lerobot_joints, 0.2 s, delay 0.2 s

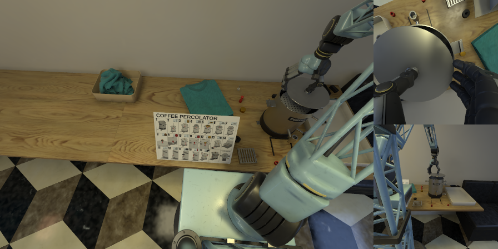R joints 38 27 15 104 -10 51 -89, 631 -291 315, -1 -1 -100, 33 94 -1, 83, tips 0 -54 176, 30 48 178, 0 52 178, -30 48 178. Torso joints 570. Base. Camera 7 208 925, 50 4 -86, 8 -100 0
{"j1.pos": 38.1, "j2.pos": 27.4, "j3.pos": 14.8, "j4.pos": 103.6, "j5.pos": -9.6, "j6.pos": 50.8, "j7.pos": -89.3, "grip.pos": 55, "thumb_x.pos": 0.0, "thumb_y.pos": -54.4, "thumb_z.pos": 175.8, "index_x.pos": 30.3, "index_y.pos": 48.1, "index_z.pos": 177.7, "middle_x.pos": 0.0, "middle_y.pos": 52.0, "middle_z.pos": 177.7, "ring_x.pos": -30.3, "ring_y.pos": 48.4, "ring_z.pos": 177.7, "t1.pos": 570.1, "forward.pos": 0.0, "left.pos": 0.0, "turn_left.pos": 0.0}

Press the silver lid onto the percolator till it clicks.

{"j1.pos": 38.5, "j2.pos": 28.7, "j3.pos": 14.3, "j4.pos": 103.4, "j5.pos": -10.6, "j6.pos": 49.2, "j7.pos": -90.2, "grip.pos": 45, "thumb_x.pos": 0.0, "thumb_y.pos": -39.7, "thumb_z.pos": 174.9, "index_x.pos": 30.3, "index_y.pos": 39.4, "index_z.pos": 176.9, "middle_x.pos": 0.0, "middle_y.pos": 39.5, "middle_z.pos": 176.8, "ring_x.pos": -30.3, "ring_y.pos": 40.6, "ring_z.pos": 176.9, "t1.pos": 570.2, "forward.pos": 0.0, "left.pos": 0.0, "turn_left.pos": 0.0}
